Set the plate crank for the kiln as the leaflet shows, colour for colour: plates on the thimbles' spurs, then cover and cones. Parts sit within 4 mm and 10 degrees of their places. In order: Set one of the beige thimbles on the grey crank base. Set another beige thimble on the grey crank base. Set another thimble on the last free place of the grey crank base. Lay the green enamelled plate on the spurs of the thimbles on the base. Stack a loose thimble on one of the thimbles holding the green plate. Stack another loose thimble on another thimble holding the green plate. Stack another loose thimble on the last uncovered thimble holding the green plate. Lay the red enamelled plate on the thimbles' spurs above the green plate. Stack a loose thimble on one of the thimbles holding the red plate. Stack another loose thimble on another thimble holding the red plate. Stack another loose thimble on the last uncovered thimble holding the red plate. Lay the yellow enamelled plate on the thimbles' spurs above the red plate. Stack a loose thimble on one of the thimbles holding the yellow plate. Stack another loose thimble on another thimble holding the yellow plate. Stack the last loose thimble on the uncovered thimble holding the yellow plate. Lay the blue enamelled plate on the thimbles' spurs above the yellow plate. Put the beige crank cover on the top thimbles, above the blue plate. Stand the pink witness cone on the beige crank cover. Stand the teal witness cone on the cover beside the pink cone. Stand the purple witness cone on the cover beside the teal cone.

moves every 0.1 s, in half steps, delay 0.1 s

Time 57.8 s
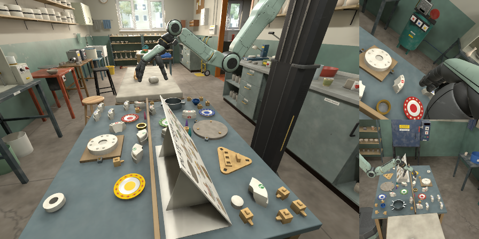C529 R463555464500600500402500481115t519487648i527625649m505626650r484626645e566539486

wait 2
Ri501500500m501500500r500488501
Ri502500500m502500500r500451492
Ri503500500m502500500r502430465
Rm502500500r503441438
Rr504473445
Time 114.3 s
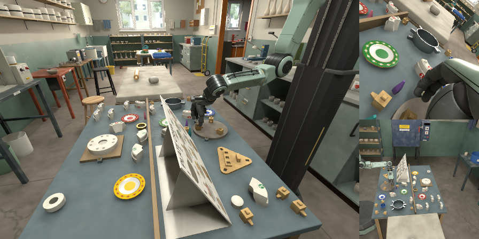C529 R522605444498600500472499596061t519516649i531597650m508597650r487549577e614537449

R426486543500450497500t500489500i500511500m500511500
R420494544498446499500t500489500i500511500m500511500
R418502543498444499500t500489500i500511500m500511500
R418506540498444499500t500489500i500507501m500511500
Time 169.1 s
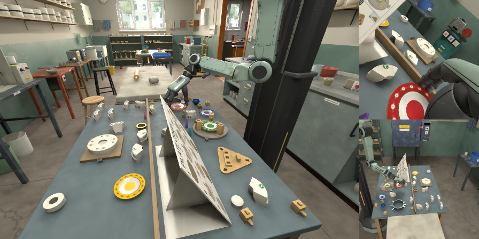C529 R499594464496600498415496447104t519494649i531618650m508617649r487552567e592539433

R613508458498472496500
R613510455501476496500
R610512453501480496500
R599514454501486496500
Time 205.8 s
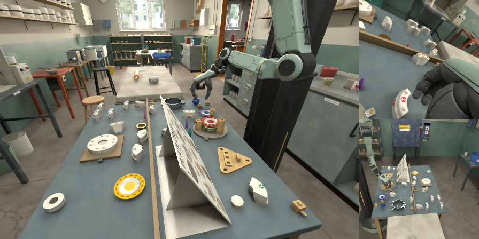C529 R528587483499600498406499534044t519524648i531587650m508588650r487548579e603531404

R416498581503536497500
R423500573503536497500
R440500557501530498500
R460500537501520498500
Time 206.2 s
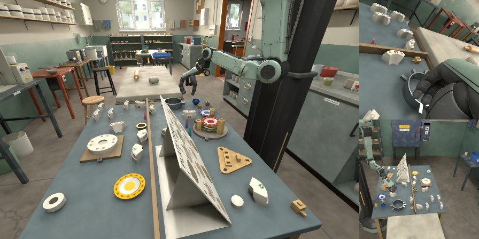C529 R510587501501600498418502558044t519524648i531587650m508588650r487548579e595538426

R483502517
hold
hold
hold
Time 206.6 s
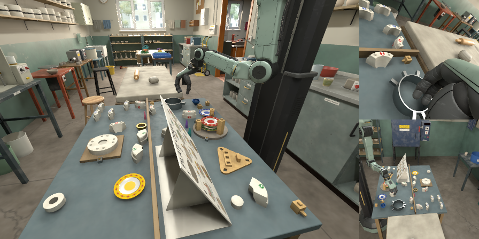C529 R505587506502600498424503565044t519524648i531587650m508588650r487548579e591539432

hold
hold
B505500500
B516500500
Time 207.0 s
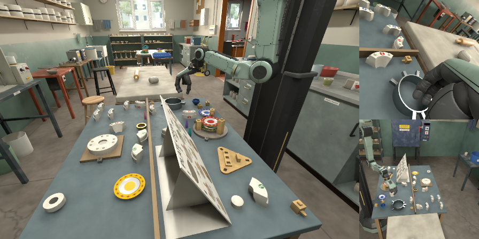C529 R505587506502600498424502565044t519524648i531587650m508588650r487548579e591539432

B530500500
B539500501
B541500502
B536500502
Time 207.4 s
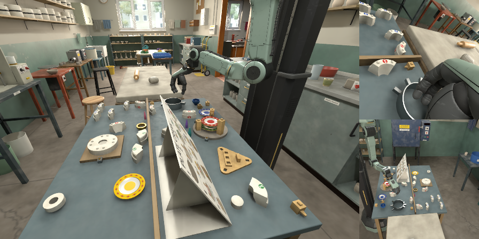C529 R495587503501600498424502565044t519524648i531587650m508588650r487548579e580539428

B525500501
hold
R509496502
hold
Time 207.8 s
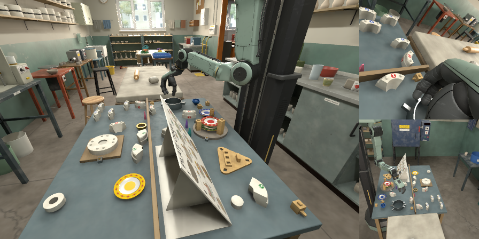C529 R482587499502600499424503564044t519524648i531587650m508588650r487548579e569539425

hold
hold
hold
hold
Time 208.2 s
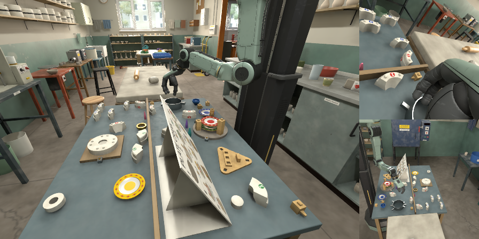C529 R484587499502600498424502564044t519524648i531587650m508588650r487548579e570539425

hold
R488504514500508500500
R469514526500518500500
R450522542498528499500
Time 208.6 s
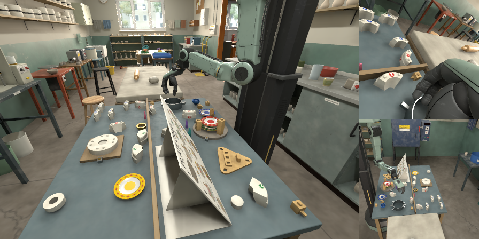C529 R483587501502600499425502567044t519524648i531587650m508588650r487548579e569539426

R436528555498536499500
R429530563498538499500
R428532565500538500500
R427532566500538500500
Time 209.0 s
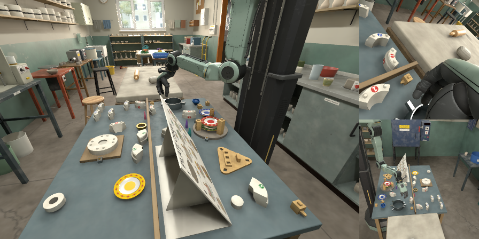C529 R470593512502600496444505583044t519524648i531587650m508588650r487548579e556540438

R427530566500536500500
R429528563500530500500
R436528555500524500500
R452522543502518501500
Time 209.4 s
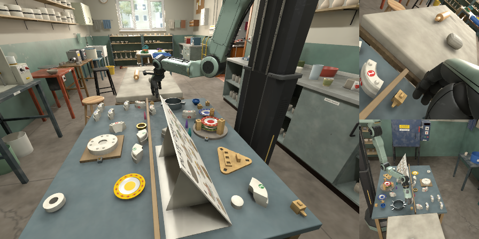C529 R454600527502600494469506595044t520524648i531587650m508588650r487548579e536536452

R468514531502512501500
R484506515
hold
R500500500
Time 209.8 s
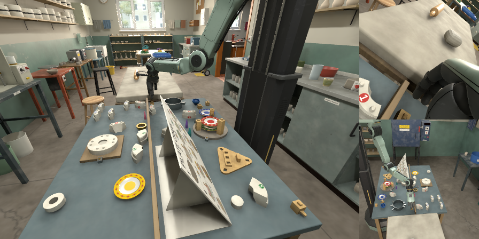C529 R446604534501600494478506597044t520524648i531587650m508588650r487548579e525531459

hold
hold
R500518500501502498500t500502500i500497500m500497500
R500538500t500501500i500499500m500499500
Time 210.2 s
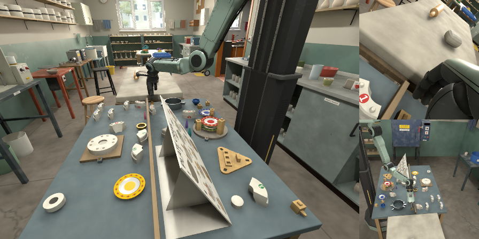C529 R446604534501600495478505597044t520525648i531587650m508588650r487548579e525531459

R500550500t500507499i500497499m500496499r500500499
R500550500t500502500i500498500m500497500r500500501
R500542500t500502500m500498500r499500500
R500526500t501507499i500496500m500496499r500500498
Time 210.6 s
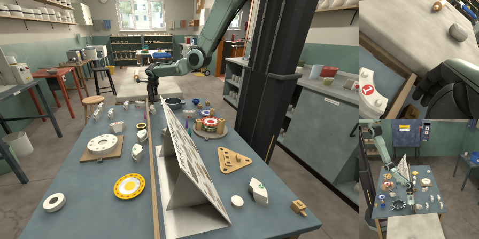C529 R446615534502600495479505598036t520529648i531584650m508584650r487548580e523530461

R501512498t500498500i500501500m501500500r500501500
R501504498t500504500i500498500m500497500r500500499
Rt499497501i500501500m500502501r500500501
hold
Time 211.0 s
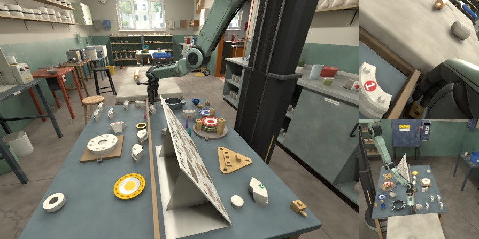C529 R446618534502600495479505598032t520531648i531583650m508582650r486549579e522529462

Rm500502500r500500501
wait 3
R498500499
hold
hold
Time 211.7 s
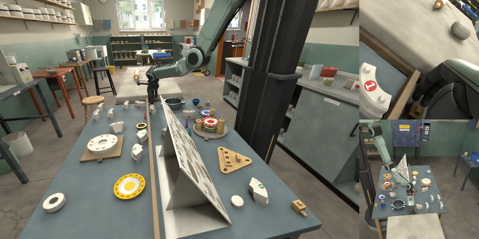C529 R446618534502600495479505598035t519529649i531583650m508584650r486549579e522529462

hold
Rt500503500i500498500m500497500
Rt500505500i500496500m500495500
hold
Rt500499500i500496500m500495500
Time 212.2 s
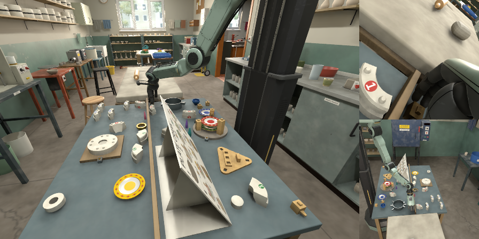C529 R445618534502600495479505598029t519532649i531580650m508580650r486549579e521529462

Rt500498500i500496500m500495500
Ri500496500m500495500
Ri500496500m500495500
Ri500496500m500495500
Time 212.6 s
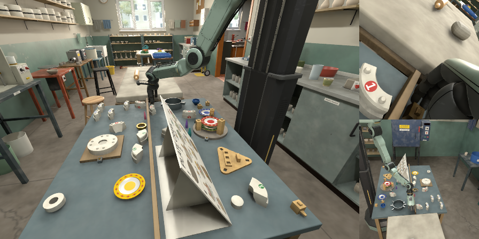C529 R445618534502600495479505598025t519531649i531576650m508575650r486549579e521529462

Ri500496500m501500500
Ri500495500m500501500
Rt500506499i500499500m500497499
Rt501513497i499497498m499493497r500500497
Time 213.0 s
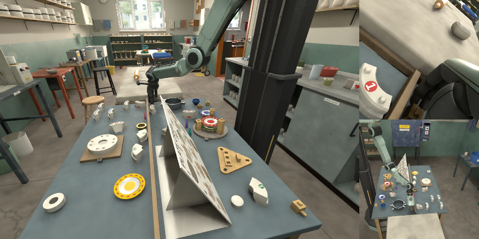C529 R445618534501600495479505598024t519530649i531572650m508574650r486549579e521529462

Rt502520495i498494497m499491496r500500496
Ri498492497
R500486500m500492497r500500497
R500462500r500500497
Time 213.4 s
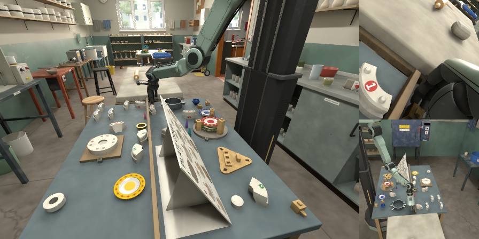C529 R446617534502600495479505598021t520532648i530573649m508572649r486549576e521529462

R505442494500498500500r500500497
R516434485500492500500r500501497
R524434476500488500500t501518496m499491497r500501497
R533442465499484502500
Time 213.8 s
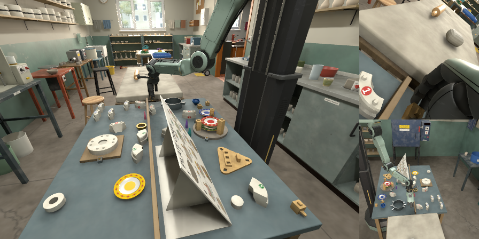C529 R448605532501600495475505597021t520532648i530573650m508572650r486549572e527532458

R549460450499478502500r500501497
R562474438500472500500
R573482426500464500500
R579490415497458500500r500501499
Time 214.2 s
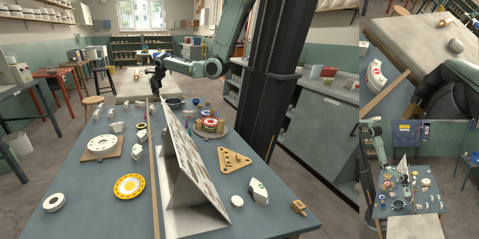C529 R459596520501600496457504590021t520533649i530573650m508572650r486550569e542538448

R584494409497456500500
R584496409497454500500
R584498409497450500500
R583496408497448500500
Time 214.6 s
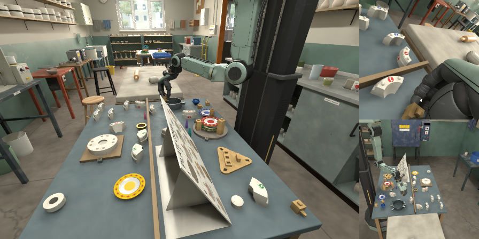C529 R477594500503600496429505570021t520533649i530573650m508572650r486551568e564540431

R583496408498448499500
R581498406498448499500
R580498405498450499500
R578498404498452499500
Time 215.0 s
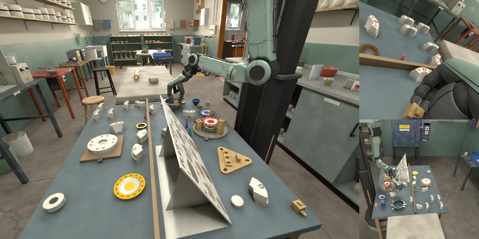C529 R495593479504600498407505537021t520533649i530573650m508572650r486551568e580536414

R580500402498452499500
R580500402498454499500t500517495m500491496
R576500404500456500500
R572500409500458500500
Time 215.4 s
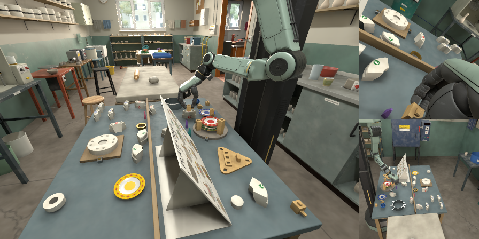C529 R512592457505600500400505503021t519533649i530573650m508572650r486551568e590527395

R557500425498466499500
R540500448497478500500
R522500472497488500500
R508502491498496499500
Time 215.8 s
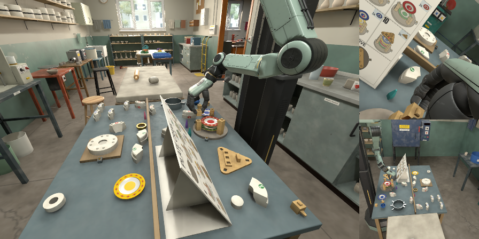C529 R523592443504600502402504481021t519532649i530573650m508572650r486551568e590518379

hold
hold
hold
hold
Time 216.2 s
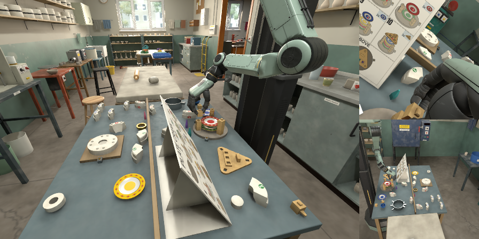C529 R524592442505600501402505480021t519532649i530573650m508572650r486551568e589517378

hold
R494512500503496497500
R492524501504492495500
R497526500503494497500
R500526500
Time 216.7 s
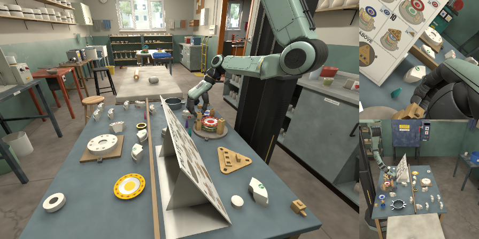C529 R523596443507600503403507476021t519532649i530573650m508572650r486551568e594519383

R498522499
R498516499
R500508500
hold
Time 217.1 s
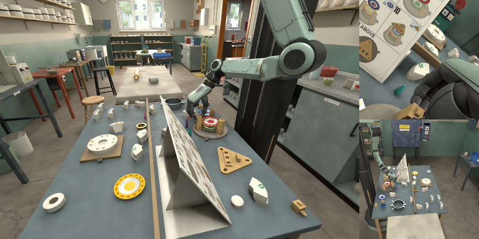C529 R523600442507600503403508476021t519532649i530573650m508572650r486551568e594519384

hold
R500500500
hold
hold
Rt500509498i500496499m499495498
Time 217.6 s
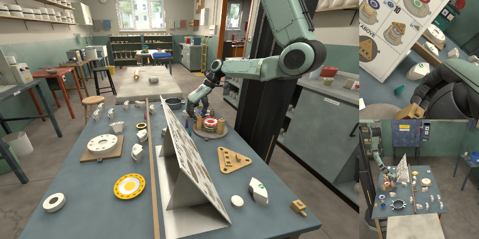C529 R523600442507600503403508476021t519532649i530573650m508572650r486551568e594519384

Rt501500500i500500501m500499500
Rt500499500i500501500m500501500
hold
Rt499500500i500501500m500501500
Rt500499500i500502500m500501500
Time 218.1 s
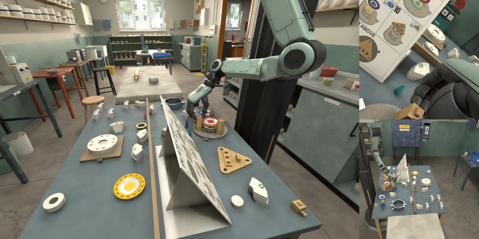C529 R523600442507600503403508476024t520530649i530574650m508573650r486551568e594519384

Rt500496500i500505500m500506500r500500501
R500496500t500492500i500510500m500512500r500498505
R500478500t500491500i500512500m500514500r500499506
R499458502t500491500i500512500m500513500r500499507
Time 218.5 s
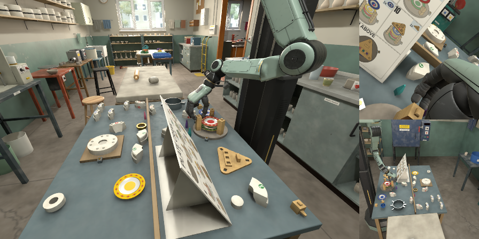C529 R523600442507600503403508476034t519526649i530580650m508579650r486551569e594519384

R489444506500494503500t500491500i500512500m500511500r500499506
R475440510497488503500t500490500i500511500m500511500r500499505
R452452522495478506500t500489500i500511500m500511500r500499503
R430468535492468509500t500489500i500511500m500511500
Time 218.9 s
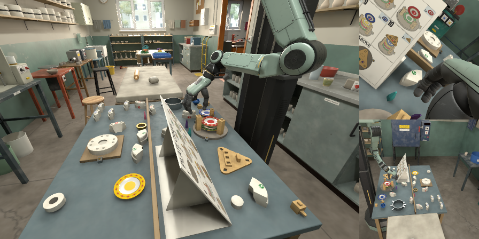C529 R520588443505600503404506472061t519515649i530595650m508596650r486549578e594520386

R417478531489462509500t500489500i500511500m500511500r500500501
R409482516489458506500t500489500i500511500m500511500
R408486496492456506500t500488500i500511500m500511500
R416488477495458503500t500489500i500511500m500511500
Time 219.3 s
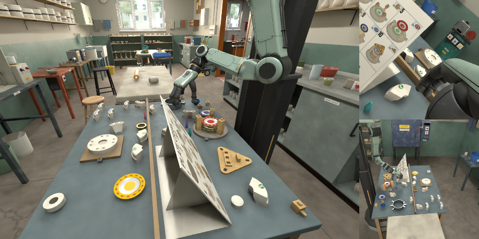C529 R503583449499600498416498446090t519501649i530610650m508610650r486549579e584533408

R424488463496462502500t501490498m500511499
R426488451499462502500i500504500m500509499
R426490441500462500500t500497499i500505499
R429490433500462500500
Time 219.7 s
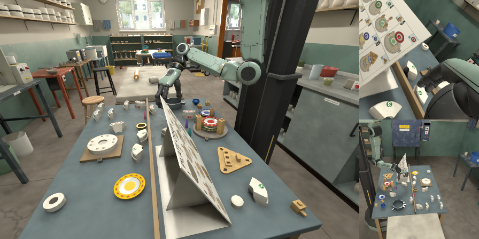C529 R485580442499600496436497423115t520488648i531621650m509624650r486549580e573539427

R431494424502460501500
R433498415502460501500
R440506405502462501500
R449514397502464501500
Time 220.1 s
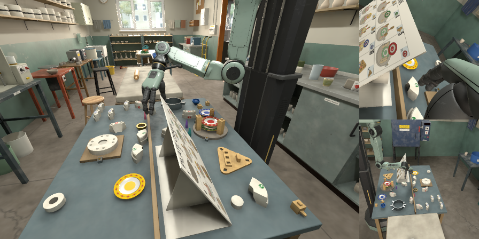C529 R469578426501600499462499407115t519487647i531625649m509626649r486549580e557540436

R457522394500464503500
R464528392499466502500
R473534391499470502500
R477538392497472503500
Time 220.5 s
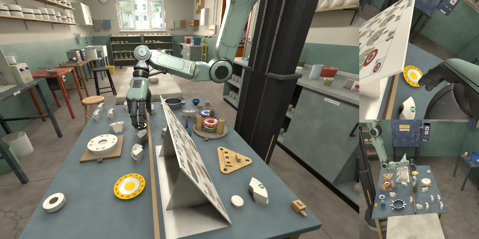C529 R459583403501600501489501401115t519487647i531625649m509626649r486549580e541539435

R483542392496472502500
R487544393497474500500
R490546393497476500500
R493546396496476502500
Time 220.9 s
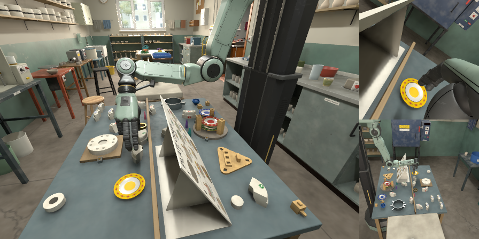C529 R454591379501600501511501401115t519487647i531625649m509626649r486549580e529535428

R497546400496478502500
R498544408496480502500
R499536428497486500500
R501526448497490500500
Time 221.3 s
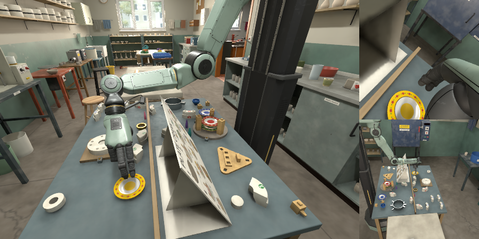C529 R453601357501600500528500404115t519487647i531625649m509626649r486549580e517529417

R501516472
hold
R502500501499500502500
hold
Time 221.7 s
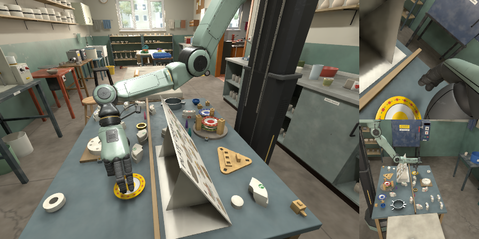C529 R453605349501600499532499405115t519487647i531625649m509626649r486549580e513526413

hold
hold
hold
hold
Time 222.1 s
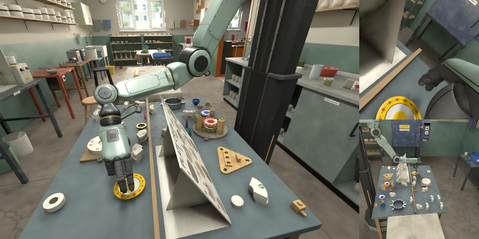C529 R453605350500600499533499405115t519487647i531625649m509626649r486549580e513526413

hold
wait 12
R500522500
R500544500
R500556500498500499500
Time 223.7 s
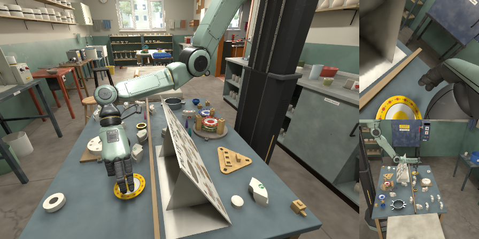C529 R453607350500600499533499405115t519487647i531625649m509626649r486549580e512526413

R500558500
R500550500
R500536500
R500520500
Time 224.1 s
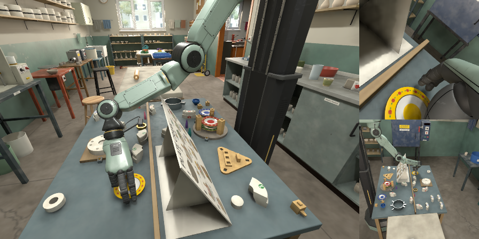C529 R453619350501600499532498405115t519487647i531625649m509626649r486549580e506521410

hold
Rm499500501
hold
hold
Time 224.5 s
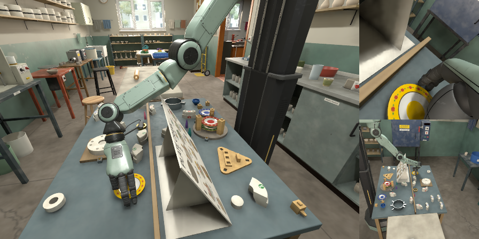C529 R453621350501600498533498405115t519487647i531625649m509626650r486549580e503519409

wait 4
Rm499501500
Rt501501500
hold
hold
R500504500
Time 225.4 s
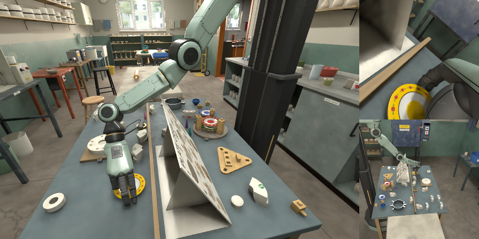C529 R453621350501600498533497406115t520487647i531625649m508626650r486549580e503519409

Rt500509502i500495500m500496500
Rt500511502i500493501m500494500
Ri500494500
Rt500508501i500494500m500494501
Rt500502501i500499500m500493501
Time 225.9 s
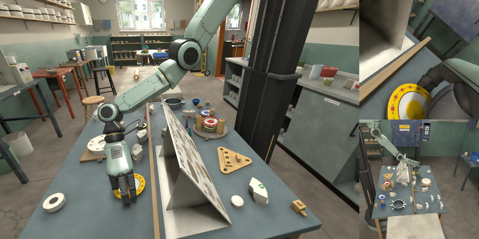C529 R453621350501600498533498405109t520492648i531619650m508623649r486549580e503519409

hold
hold
Rm500494500
Rt500502500
Rm500494500
